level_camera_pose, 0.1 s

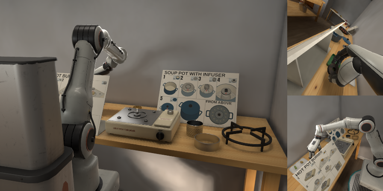R -299 333 1262, -10 100 2, -96 -10 28, 45, tips 21 31 177, 34 96 178, 9 98 178, -14 60 80, -31 59 72. Base. Camera 451, 0 25 97, 100 0 0
R425583566490600502404490528045t500500500i500500500m500500500r500500500l500500500 B500500500

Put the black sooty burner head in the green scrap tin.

R415587573488599504405487530030t501518496i499490498m499492498l501500500
